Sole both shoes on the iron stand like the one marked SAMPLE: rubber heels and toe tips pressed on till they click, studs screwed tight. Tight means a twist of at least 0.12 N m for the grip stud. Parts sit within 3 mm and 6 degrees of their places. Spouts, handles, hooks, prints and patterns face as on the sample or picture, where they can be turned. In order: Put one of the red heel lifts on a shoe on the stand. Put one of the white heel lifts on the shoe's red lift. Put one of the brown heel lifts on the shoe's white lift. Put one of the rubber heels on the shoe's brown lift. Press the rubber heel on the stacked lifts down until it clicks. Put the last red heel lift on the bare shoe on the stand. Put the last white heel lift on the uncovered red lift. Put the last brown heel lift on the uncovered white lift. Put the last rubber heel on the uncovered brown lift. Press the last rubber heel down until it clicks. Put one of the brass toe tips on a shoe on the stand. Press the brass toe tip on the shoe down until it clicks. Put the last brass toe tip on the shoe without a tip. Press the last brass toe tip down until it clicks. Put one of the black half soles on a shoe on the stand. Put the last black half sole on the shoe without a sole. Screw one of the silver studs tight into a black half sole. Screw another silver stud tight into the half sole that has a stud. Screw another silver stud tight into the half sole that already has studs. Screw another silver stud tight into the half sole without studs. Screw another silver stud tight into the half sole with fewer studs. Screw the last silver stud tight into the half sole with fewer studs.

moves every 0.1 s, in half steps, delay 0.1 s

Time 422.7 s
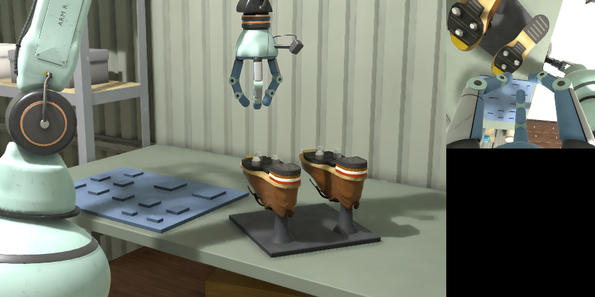C513 R516557592500600500415500448032t500476646i520512646m479512647e439468564

hold
hold
hold
hold
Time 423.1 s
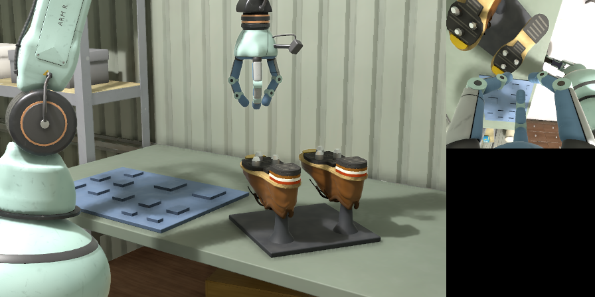C513 R516557592499600500415499448032t500476646i520512646m479512647e439468564

hold
hold
hold
hold
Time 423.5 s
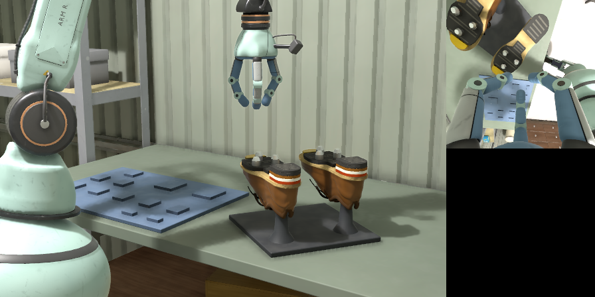C513 R516557592499600500415499448032t500476646i520512646m479512647e439468564

done
